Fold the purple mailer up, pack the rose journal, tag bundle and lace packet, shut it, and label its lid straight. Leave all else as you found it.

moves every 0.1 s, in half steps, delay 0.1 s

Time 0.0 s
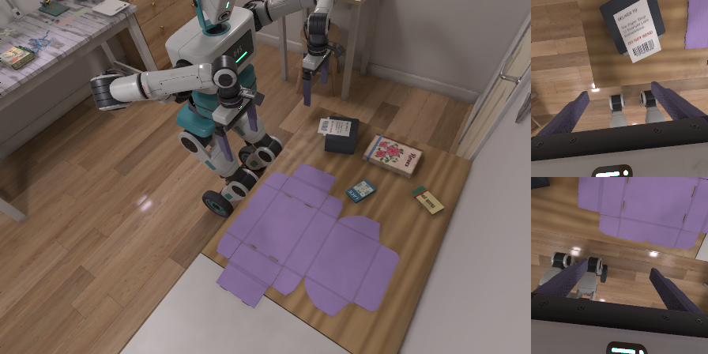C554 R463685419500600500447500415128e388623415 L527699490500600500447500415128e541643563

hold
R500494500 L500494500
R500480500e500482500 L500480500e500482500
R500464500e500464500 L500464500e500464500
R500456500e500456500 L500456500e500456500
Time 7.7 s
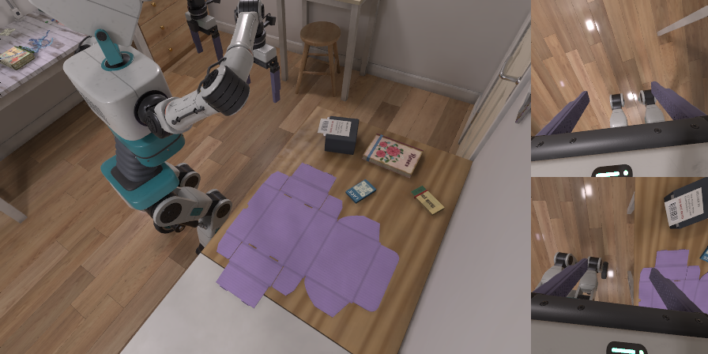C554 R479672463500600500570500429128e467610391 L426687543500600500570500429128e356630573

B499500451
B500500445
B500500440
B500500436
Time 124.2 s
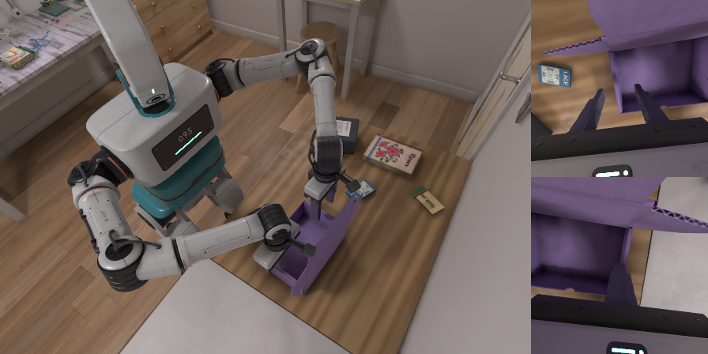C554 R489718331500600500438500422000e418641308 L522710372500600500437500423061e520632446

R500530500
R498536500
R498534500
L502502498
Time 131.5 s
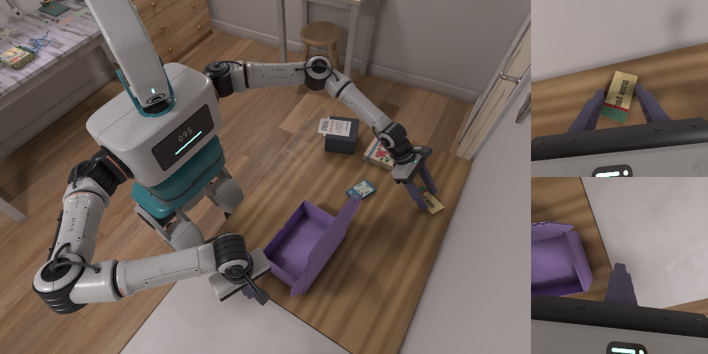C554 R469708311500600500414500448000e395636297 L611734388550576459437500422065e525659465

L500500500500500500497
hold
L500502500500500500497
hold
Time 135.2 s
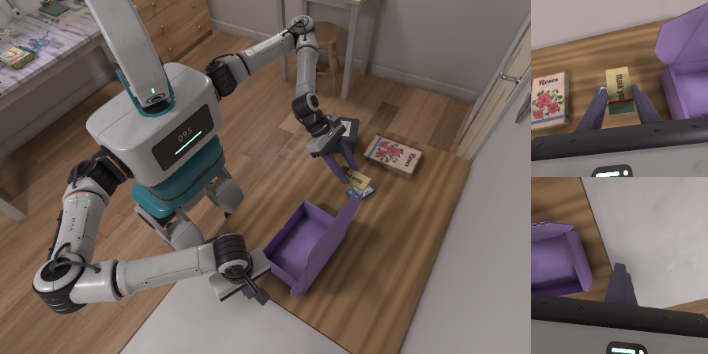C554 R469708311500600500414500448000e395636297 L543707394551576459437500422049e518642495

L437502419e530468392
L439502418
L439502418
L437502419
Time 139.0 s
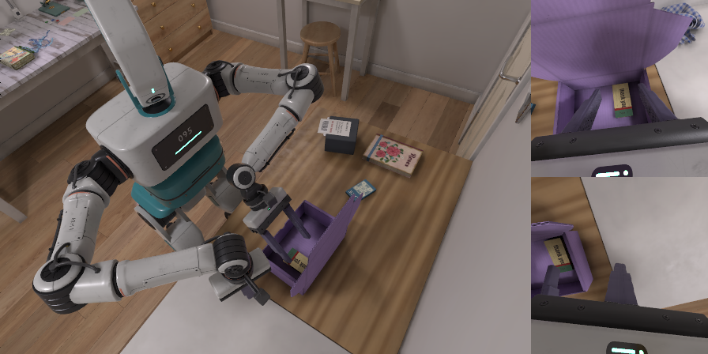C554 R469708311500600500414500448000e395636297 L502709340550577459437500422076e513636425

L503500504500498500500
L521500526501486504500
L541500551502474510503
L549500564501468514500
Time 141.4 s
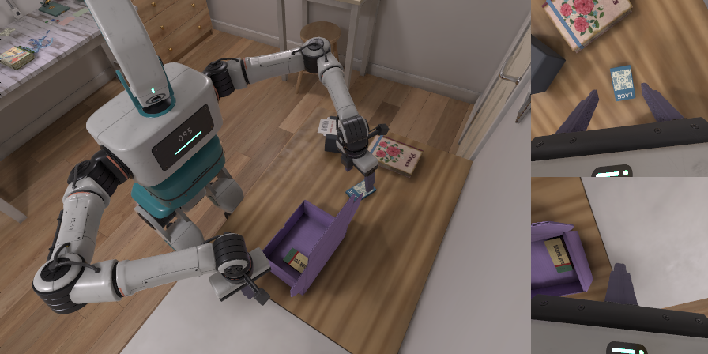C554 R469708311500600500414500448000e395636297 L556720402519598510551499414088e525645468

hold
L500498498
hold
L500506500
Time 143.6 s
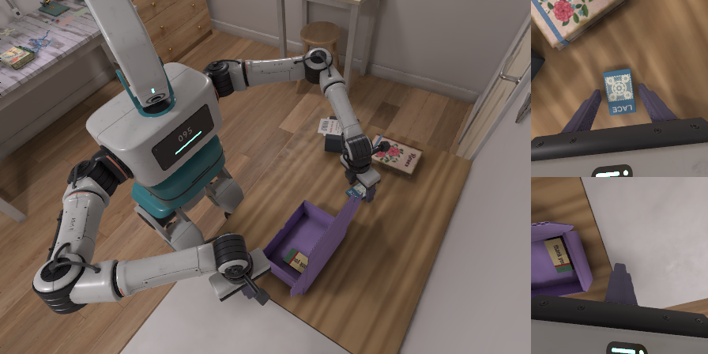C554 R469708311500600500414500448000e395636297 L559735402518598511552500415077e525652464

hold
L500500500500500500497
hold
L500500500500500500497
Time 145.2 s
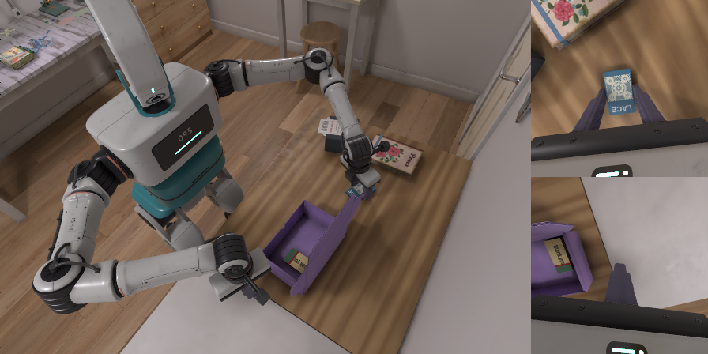C554 R469708311500600500414500448000e395636297 L559735402518598511552500415054e525652464

hold
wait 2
L500478500
L500458500
L500450500
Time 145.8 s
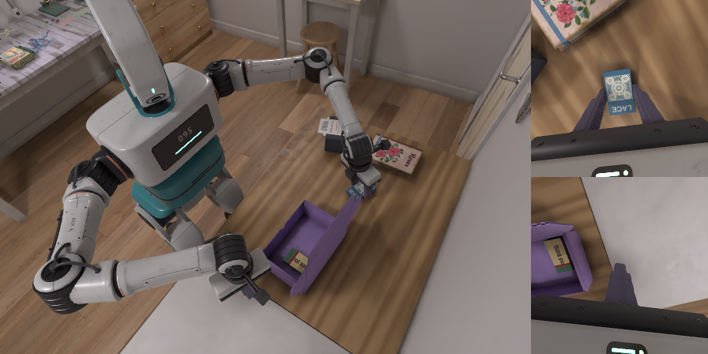C554 R469708311500600500414500448000e395636297 L559732402518598511552500415054e525651465

L500456500
L500472500
hold
hold
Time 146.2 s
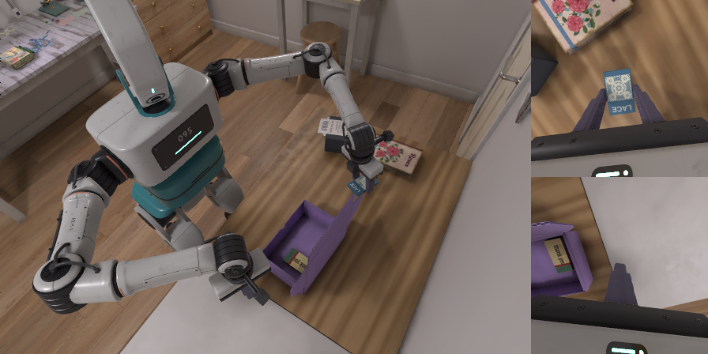C554 R469708311500600500414500448000e395636297 L559724402518598511552500414054e525647466

hold
L500456498
L496414499500502500500
L476418503500512500500
L458448504502524500500
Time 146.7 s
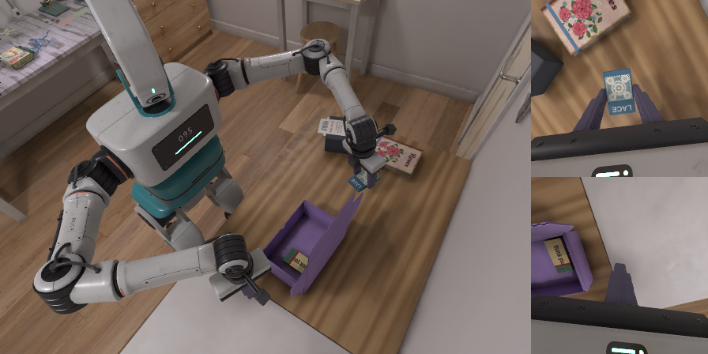C554 R469708311500600500414500448000e395636297 L558712402518598510550499414054e524642468

L451474491500530500500
L450490475500534502500
L452500465500536502500
L455502456500536500500e500490478
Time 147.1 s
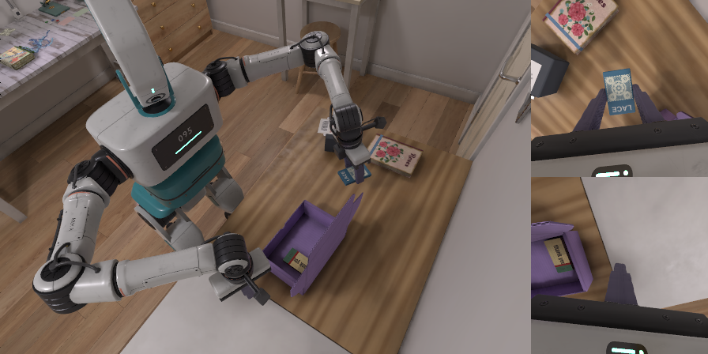C554 R469708311500600500414500448000e395636297 L548707400520598506531500405054e524641470

L455504450500536500500
L455502450500534500500
L457504449500534502500
L457502447500536502500
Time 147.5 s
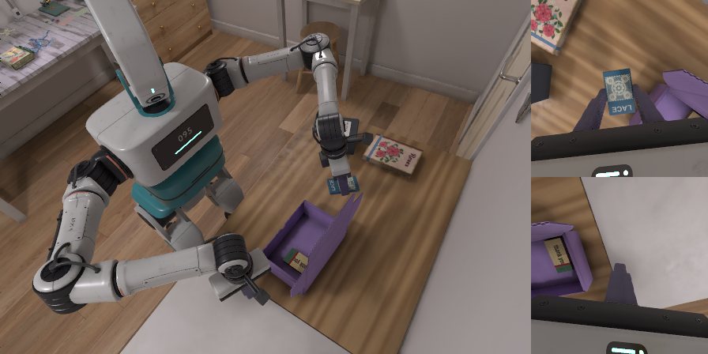C554 R469708311500600500414500448000e395636297 L538708389521598501504500400054e524639464

L457502449500536500500
L455504450500536500500
L457504449498536500500
L457502449498536500500
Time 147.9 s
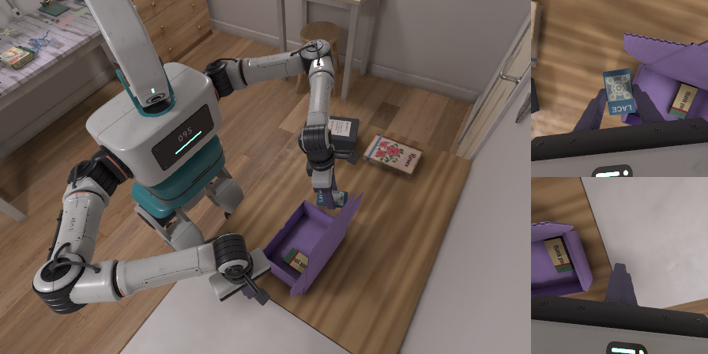C554 R469708311500600500414500448000e395636297 L527709376520598495473500404054e523640453

L457502449500536500500
L457504447500534500500
L455508450500534500500
L461514455498532500500e491502463
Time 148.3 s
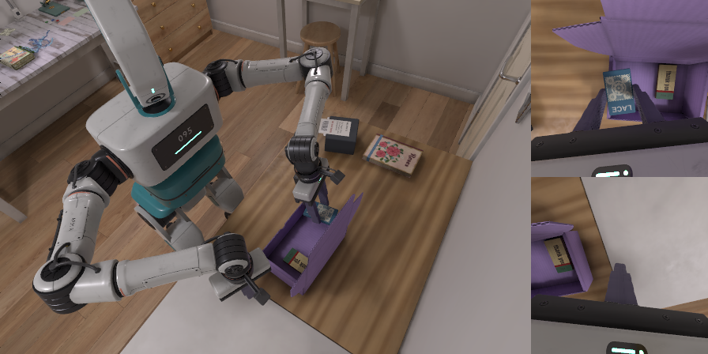C554 R469708311500600500414500448000e395636297 L519709366518598490451500413054e522640447

L476528470498520500500
L489542488500510500500
L495558497
L500568500
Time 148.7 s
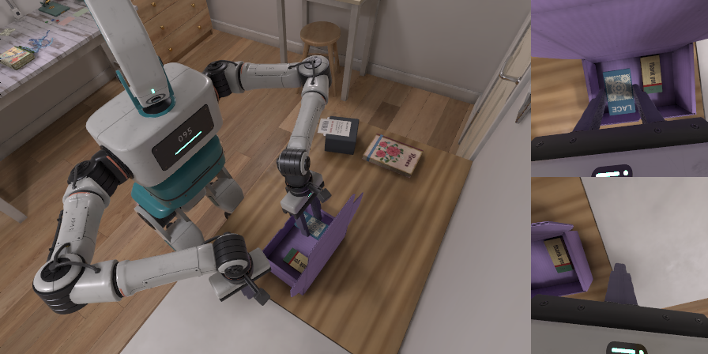C554 R469708311500600500414500448000e395636297 L513715360516598487437500422054e521642441

L500566500
L500560500
L500546500
L500534502
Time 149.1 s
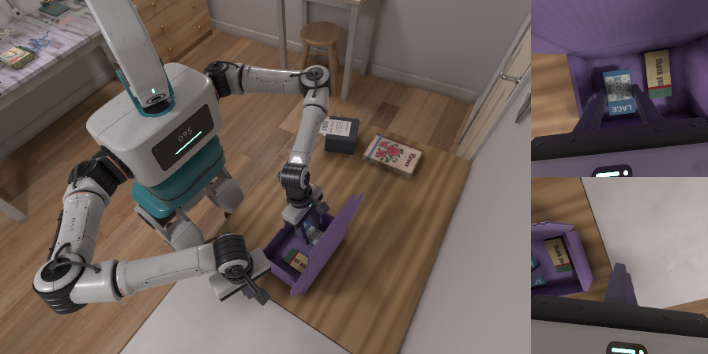C554 R469708311500600500414500448000e395636297 L513730359516598487437500422054e521650439

L500518500
hold
hold
L500498500500500500513
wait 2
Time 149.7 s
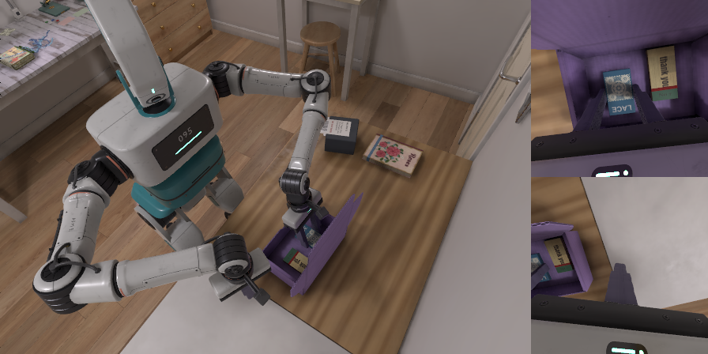C554 R469708311500600500414500448000e395636297 L513734360516598487437500422054e521652439

hold
hold
hold
L500494500
L500456500
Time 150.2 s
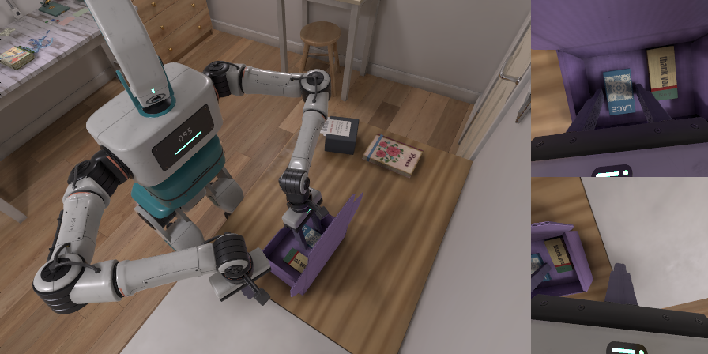C554 R469708311500600500414500448000e395636297 L513734360516598487437500422067e521652439

L500412500
L500394500
L500402500
L500440500
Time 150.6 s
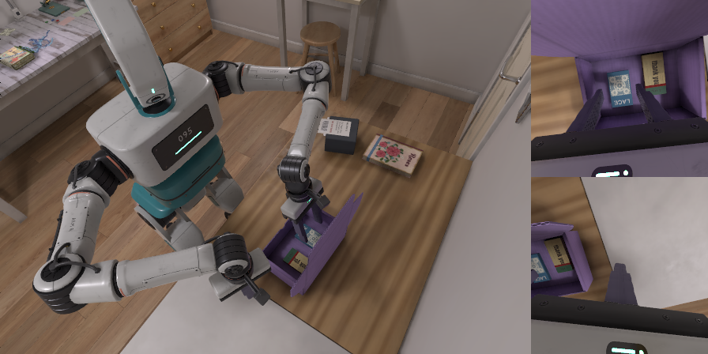C554 R469708311500600500414500448000e395636297 L513715359516598487437500422067e521642441

hold
hold
hold
hold
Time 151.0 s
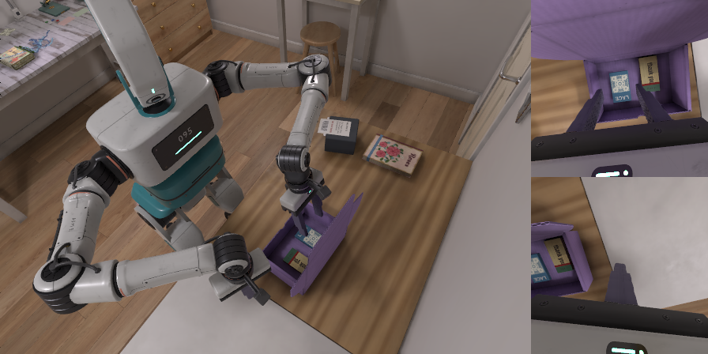C554 R469708311500600500414500448000e395636297 L513711360516598487437500422067e521641441

hold
L524498528500484502509
L545498554499468504517e512494553
L553498565499464504500
L553496563499466504526
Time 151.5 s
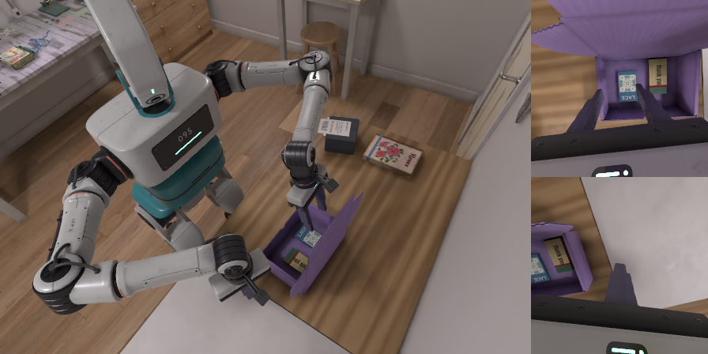C554 R469708311500600500414500448000e395636297 L519710367516598489450499414067e523640450

L553496563499466506500
L553496563499464506514
L553498563501464504500
L553498563501464504509
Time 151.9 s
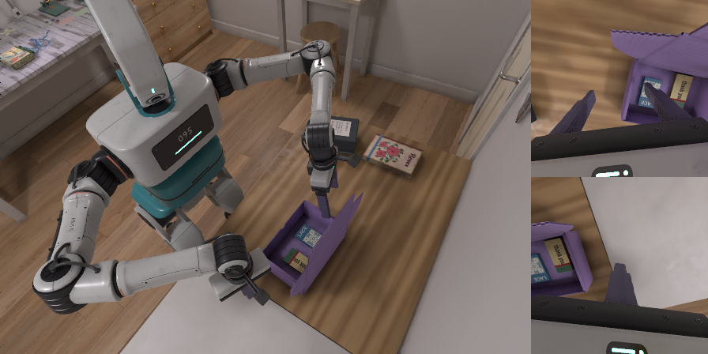C554 R469708311500600500414500448000e395636297 L530710379515599492471496404102e524641460

L553496563499464506500
L553496563499464506508
L553498563501466504500
L553498561501466504506e494498540
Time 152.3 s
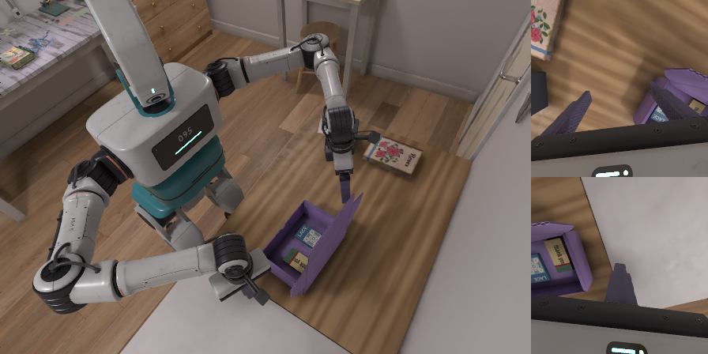C554 R469708311500600500414500448000e395636297 L543709395512599495502495400119e524643474

L553500561501464504500
L556504558499464504503
L558512556499464504500
L560516556501466504500
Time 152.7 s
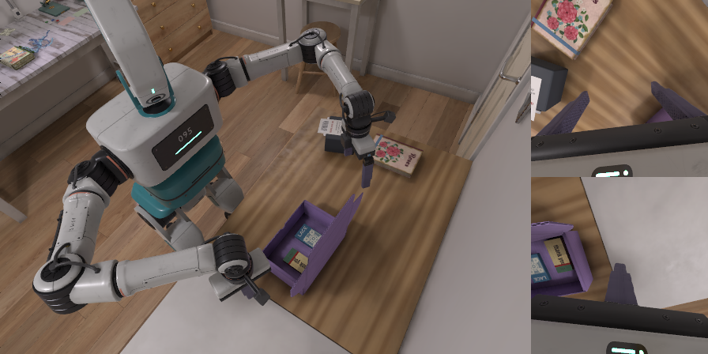C554 R469708311500600500414500448000e395636297 L554709407510600498526495404128e523644480

L561520553501466504500
L565522550499464504500
L565524550499464504500
L565524550501466504500
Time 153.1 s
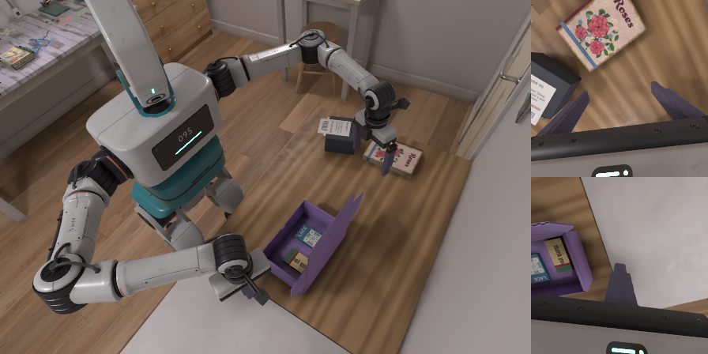C554 R469708311500600500414500448000e395636297 L570714420505600499555496416128e523647482

L565526548501466504500
L565526548499464504500
L565524550498464502500
L560522547500468502500
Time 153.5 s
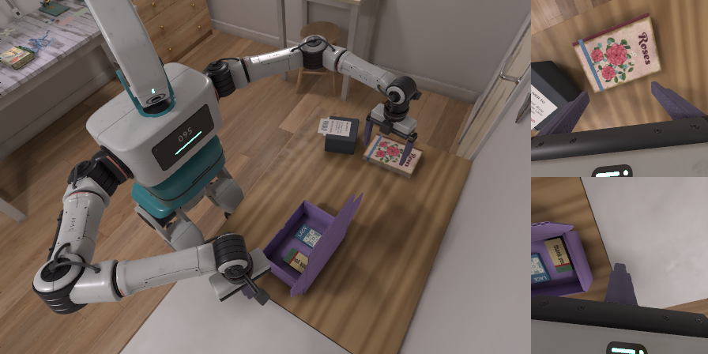C554 R469708311500600500414500448000e395636297 L582719430501600500573499432128e524650478

L538514527500482500500
L514504508500494500500
L502498500
hold
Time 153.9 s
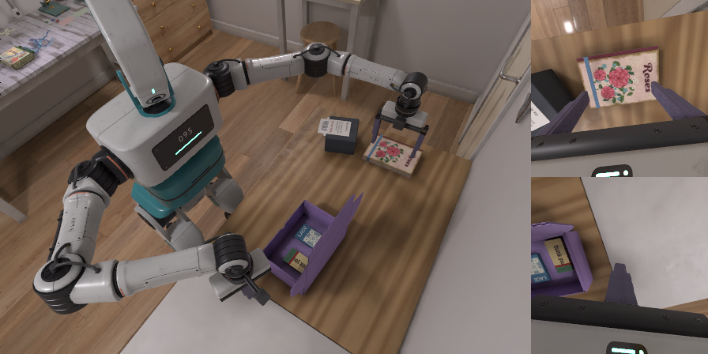C554 R469708311500600500414500448000e395636297 L590722436499600499583500444128e525652473

hold
hold
L504528501
L507554503
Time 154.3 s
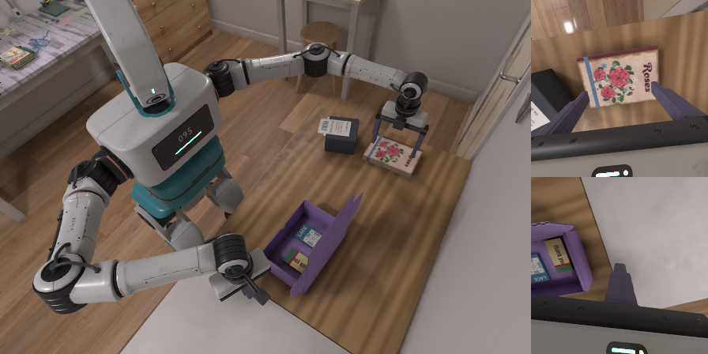C554 R469708311500600500414500448000e395636297 L591723436500600500583500444128e525652473

L504554501
L502536500
L500516500
hold
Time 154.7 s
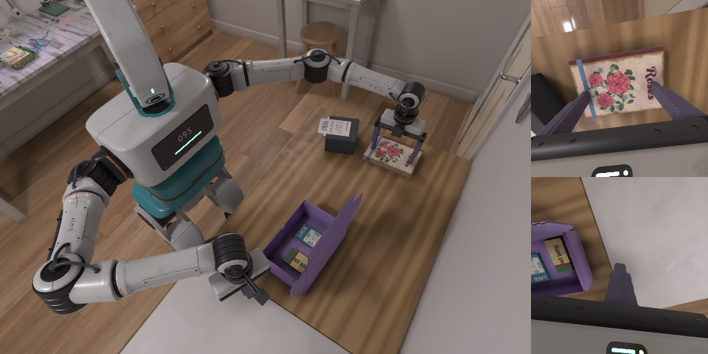C554 R469708311500600500414500448000e395636297 L591731436500600500583500444127e525656471

hold
L479516476500514500500e499494516
L458516451500528500500
L448516441500534500500
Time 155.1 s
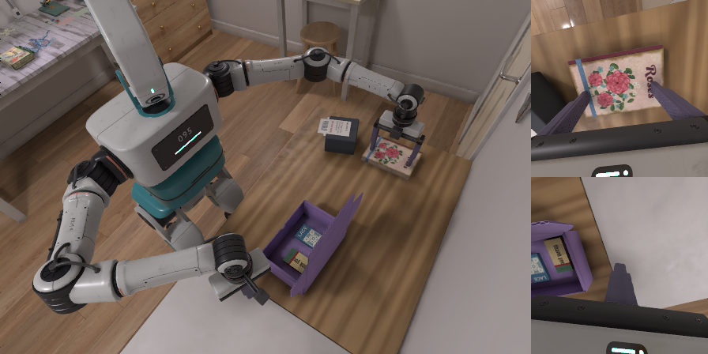C554 R468708311500600500414500448000e395636297 L587731431500600500576500435127e525655472

L450516444500534500500
L450516444500534500500
L448516443500534500500
L448516443500534500500
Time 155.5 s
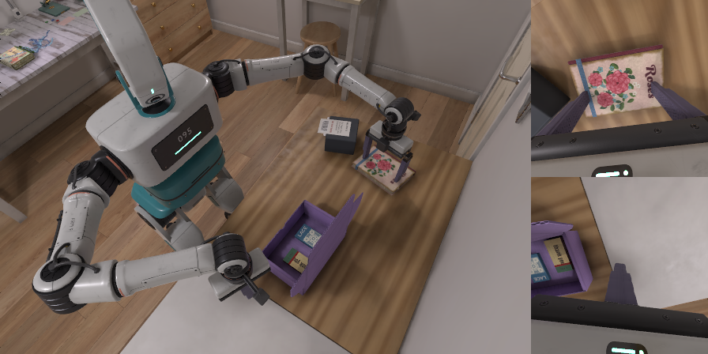C554 R469708311500600500414500448000e395636297 L577731420500600500560500420127e525654473

L447516439498536500500
L445516437498536502500
L445516437498534502500
L444516444500534500500
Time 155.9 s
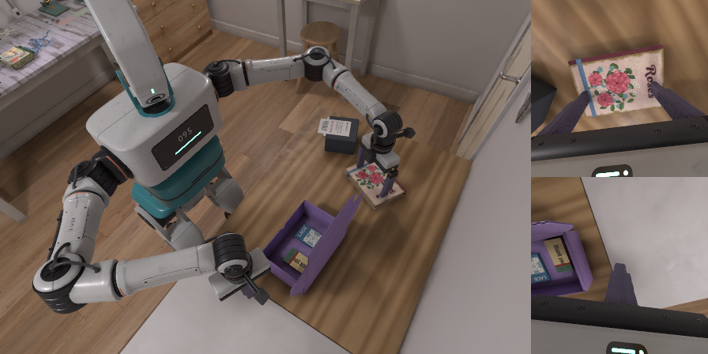C554 R469708311500600500414500448000e395636297 L567731407500600500537500407127e525653470

L442516452500536500500
L438516475498538502500e499494506
L436516504498536502500e498494531
L435516531500534502500
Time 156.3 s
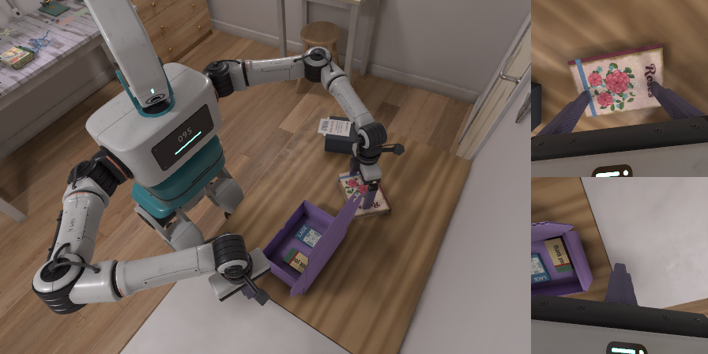C554 R469708310500600500414500448000e395636297 L554731400500600500511500401127e525652467

L438516547500534500500
L436516547500534500500
L433516542500534502500
L427516533500534502500
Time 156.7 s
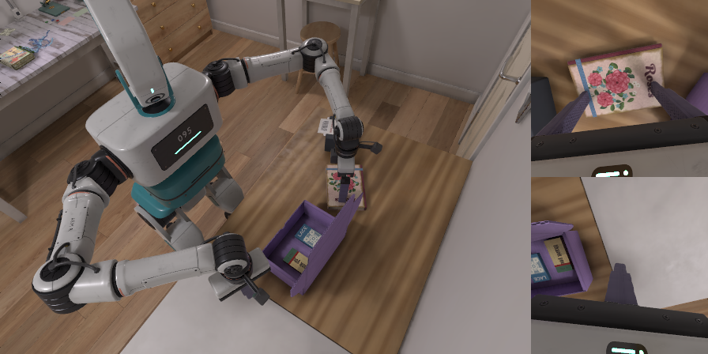C554 R469708311500600500414500448000e395636297 L541731408501600500485500401127e524652479

L421516526500534502500
L418518520501534504500
L418518518501534504500
L414518519501534504500
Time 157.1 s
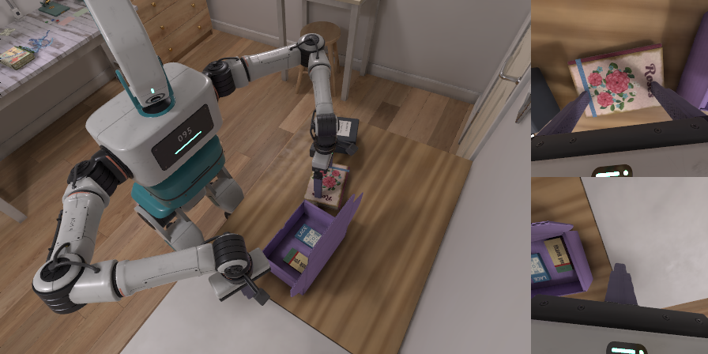C554 R469708311500600500414500448000e395636297 L526731412502600499461500408127e522652486

L414518519503534504500e498500509
L416518518503534504500e499498504
L420514518503532504500
L446502515503520504500
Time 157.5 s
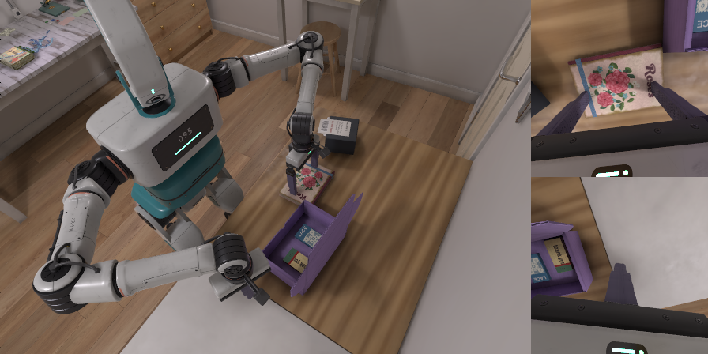C554 R469709311500600500414500448000e395636297 L509731415502600499439500421127e521651488

L477488509503508504500
L496484503
hold
hold
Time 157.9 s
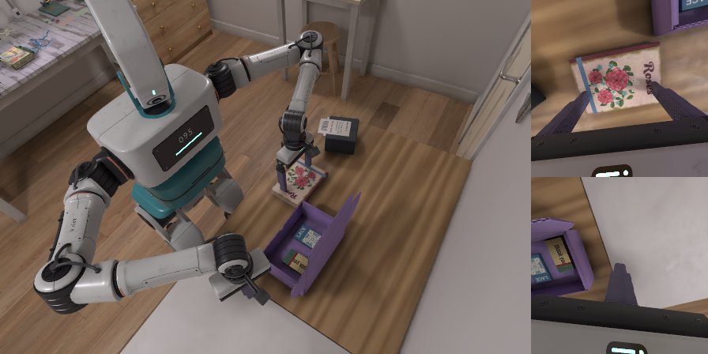C554 R469708311500600500414500448000e395636297 L504729416500600500434500425128e521651488

hold
L503478504500500500496
L510460510500500500468
L527468533500498500500
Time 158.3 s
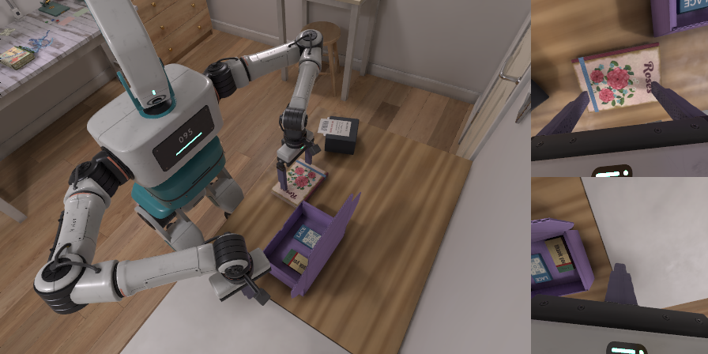C554 R469708311500600500414500448000e395636297 L505725417500600500434500425128e521650489

L547488554500498500460
L558498568500498500460
R502502508500500500510 L563500571500496500460e459508571
R509508545500494500507 L563500573502496500460
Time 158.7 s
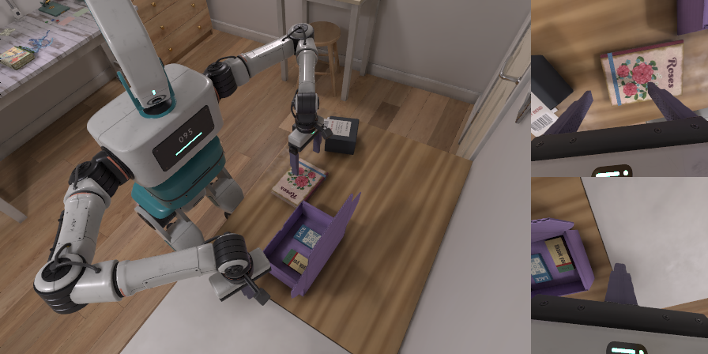C554 R469708311500600500414500448000e395636297 L517722431500600499436499423092e513651506

R517516584500488500509 L560500568502496500460
R520520602500488500500 L537502542500498500460
R520518604500488500503 L511500514502500498461
R520518604500486500500 L500500500502500498500
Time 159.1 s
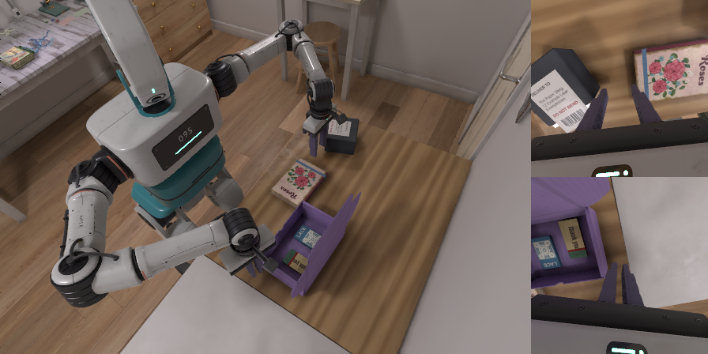C554 R473712332500600500419500441013e405636301 L525722440500600500437500422030e507653513

R520518604500486500504e562498535
R522518604502488500500e561498539
R520520602502488500504e564504545
R520520602500486500500e563506549 L500500500
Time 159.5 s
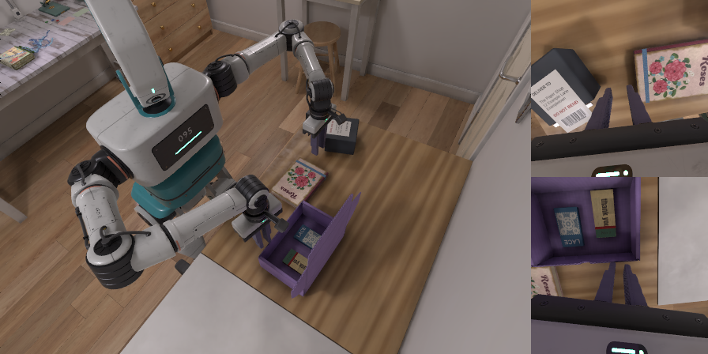C554 R477716352500600500425500434021e416636307 L525723440500600500437500422030e507653513

R520518604500486498505e562506555
R520516604502488500500e558508558
R522518602502488500504
R522518602502488500500
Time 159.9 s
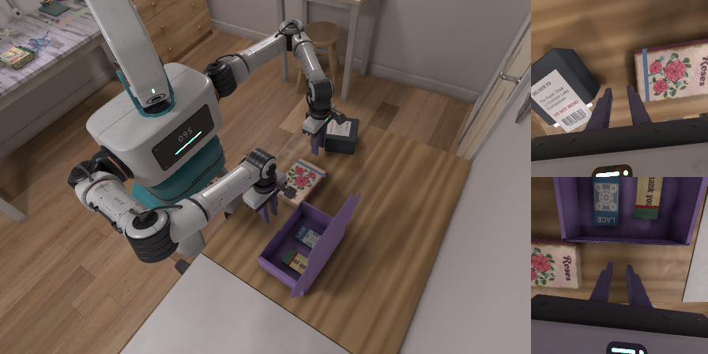C554 R482720375499600500432499427030e430637320 L526722440500600500437500422030e507653513

R519516596502488498500
R510510559500492498500
R504504520
R502500500502500500500
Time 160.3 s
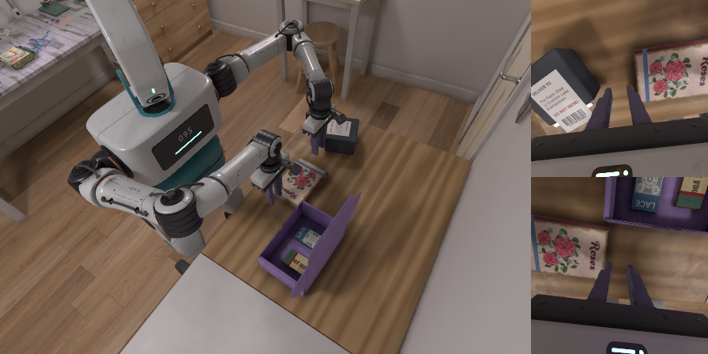C554 R485723391500600499437499422030e440640333 L526723440500600500437500422030e507653513

R500500498
R500506498 L500504500
R504532499500498500500 L495530497500498500500
R508558500500496500500 L491558494500496500500
